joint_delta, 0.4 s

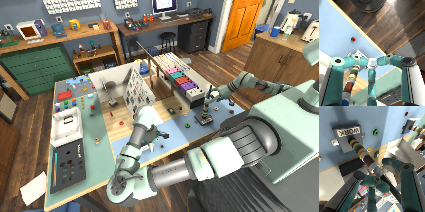R joints 43 38 -50 130 80 -91 43, 454 -61 183, 37 54 -76, 43 62 66, 49, tips 0 28 102, 30 18 147, -30 17 146. L joints 24 71 -24 125 121 -126 71, 345 401 160, 0 0 -100, -97 26 0, 23, tips 0 21 132, 16 -9 133, -17 -10 132. Torso joints 415. Base. Camera -75 504 857, 66 -27 -70, -42 -91 -5

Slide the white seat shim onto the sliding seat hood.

R489539513531512512497501t500500501i500500500m499501500 L500500500501500500501485t500495498i494502497m507504495 B500500500
